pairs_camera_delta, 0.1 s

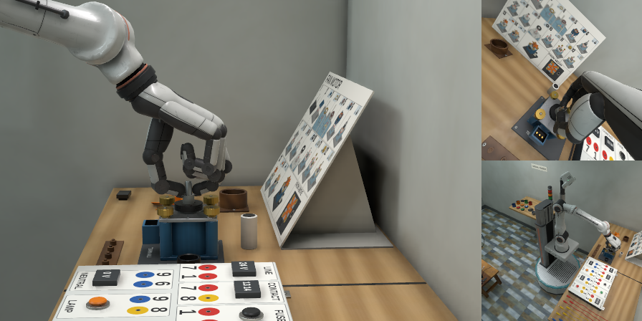R -81 60 1222, 0 98 19, 97 -5 22, 1, tips 24 49 155, 26 81 157, 9 62 99, -14 58 88, -30 57 80. Base. Camera 390, 0 -98 -19

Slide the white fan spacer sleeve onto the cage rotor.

position x=+0 y=+9 z=+2 rotation rx=+0.0 ry=+0.0 rz=-0.1 grip=-1 thumb thumb_x=+3 thumb_y=+17 thumb_z=-8 index index_x=+3 index_y=-15 index_z=-8 middle middle_x=+0 middle_y=+0 middle_z=-4 ring ring_x=+0 ring_y=+1 ring_z=-4 little little_x=+1 little_y=+1 little_z=-3 | base forward=+0 left=+0 turn_left=+0.0
